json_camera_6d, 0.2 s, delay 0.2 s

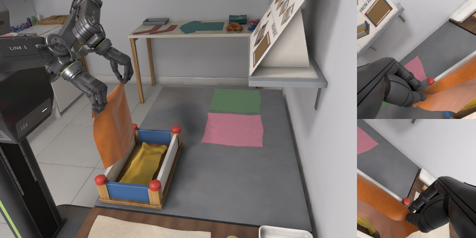R -232 -34 842, 7 85 53, 95 10 -30, 0, tips 14 28 103, 18 40 105, 3 38 105, -10 38 102, -23 40 92. L -193 -137 996, 8 85 52, -99 1 13, 0, tips 13 -33 105, 18 -43 106, 3 -44 105, -10 -39 102, -23 -40 92. Base. Camera 713, -7 -85 -52
{"right": {"position": [-0.232, -0.034, 0.842], "rotation": [0.305, -0.520, 0.798, 0.950, 0.103, -0.296], "gripper": 0.000, "thumb": [0.014, 0.028, 0.103], "index": [0.018, 0.040, 0.105], "middle": [0.003, 0.038, 0.105], "ring": [-0.010, 0.038, 0.102], "little": [-0.023, 0.040, 0.092]}, "left": {"position": [-0.193, -0.137, 0.996], "rotation": [-0.100, 0.528, -0.843, -0.992, 0.012, 0.125], "gripper": 0.000, "thumb": [0.013, -0.033, 0.105], "index": [0.018, -0.043, 0.106], "middle": [0.003, -0.044, 0.105], "ring": [-0.010, -0.039, 0.102], "little": [-0.023, -0.040, 0.092]}, "base": [0.000, 0.000, 0.000]}

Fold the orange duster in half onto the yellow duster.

{"right": {"position": [-0.230, -0.035, 0.844], "rotation": [0.305, -0.518, 0.799, 0.950, 0.104, -0.296], "gripper": 0.000, "thumb": [0.016, 0.054, 0.092], "index": [0.015, 0.023, 0.096], "middle": [0.005, 0.031, 0.100], "ring": [-0.010, 0.038, 0.102], "little": [-0.023, 0.040, 0.092]}, "left": {"position": [-0.192, -0.138, 0.998], "rotation": [-0.100, 0.526, -0.844, -0.992, 0.011, 0.124], "gripper": 0.000, "thumb": [0.017, -0.064, 0.088], "index": [0.016, -0.025, 0.097], "middle": [0.004, -0.037, 0.101], "ring": [-0.010, -0.038, 0.102], "little": [-0.023, -0.040, 0.092]}, "base": [0.000, -0.006, 0.000]}
